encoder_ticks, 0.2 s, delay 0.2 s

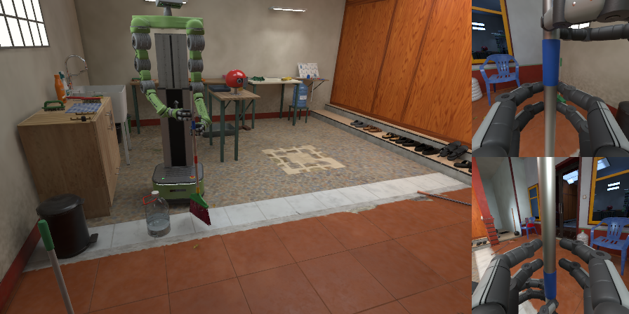R joints -29 -12 22 60 137 -37 -30, 495 153 900, 59 81 1, 81 -59 -3, 26, tips 19 -20 146, 18 22 146, -18 21 146, -18 -20 146. L joints 18 -9 1 57 145 -63 -39, 492 165 783, 93 -36 -3, -36 -93 -3, 15, tips 18 15 147, 18 -16 146, -18 -15 146, -18 15 147. Torso joints 774. Base. Camera 2284 194 1347, -91 14 -39, 14 99 2
1719,1911,2299,2730,3607,1623,1704,26,19,-20,146,18,22,146,-18,21,146,-18,-20,146,2252,1941,2055,2693,3702,1335,1604,15,18,15,147,18,-16,146,-18,-15,146,-18,15,147,774,0,0,2048

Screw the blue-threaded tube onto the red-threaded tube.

1719,1910,2299,2731,3607,1623,1703,18,19,-19,147,18,16,146,-18,14,146,-18,-13,147,2252,1940,2056,2696,3701,1337,1605,0,18,-11,134,18,21,122,-18,22,124,-18,-20,127,774,0,0,2048
